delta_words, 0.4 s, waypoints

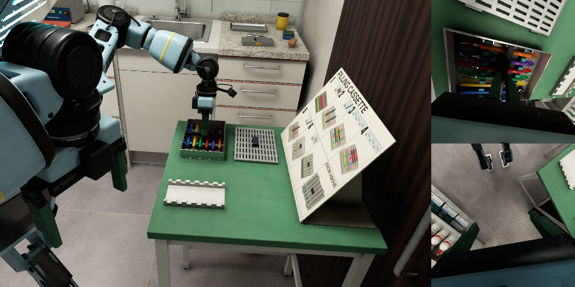R -158 335 327, 0 100 0, 48 0 88, 110. L -8 586 937, -1 96 -27, -5 -27 -96, 11. Base. Camera 629, 3 56 83, 100 -5 0

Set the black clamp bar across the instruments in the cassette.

R right 0 L down 7 near 1 tipaway 14 tipright 1 close 11 B500500500
